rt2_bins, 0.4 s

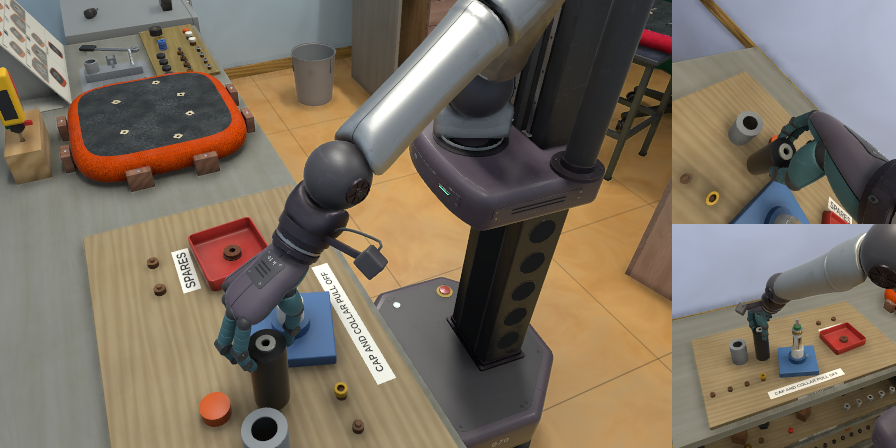R 538 334 917, 2 1 -100, 97 26 2, 40, tips 15 18 124, 24 73 125, 6 74 125, -10 40 58, -21 41 53. Camera 596 759 1478, -25 -72 -65, -94 34 0

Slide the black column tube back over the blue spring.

0 120 114 199 128 128 122 189 127 129 127 128 128 128 128 128 128 128 129 127 128 128 128
